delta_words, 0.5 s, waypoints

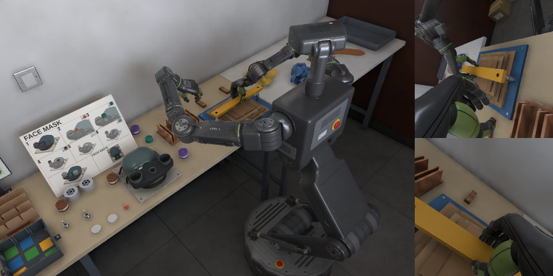R 86 1028 1375, -6 100 -6, -68 0 73, 34, tips 15 21 124, 21 70 125, 4 70 125, -12 69 122, -27 67 109. L -139 952 1284, -3 93 36, -100 0 -9, 26, tips 15 -26 124, 21 -68 125, 4 -67 125, -13 -68 122, -28 -70 110. Base. Camera 1128, -5 69 73, 100 7 0

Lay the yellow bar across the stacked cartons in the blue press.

R down 13 tipaway 0 close 15t501542482i500475492m500487496r500493498l500500500 L right 0t500500500i500501500m500500500r500500500l500500500 B500500500
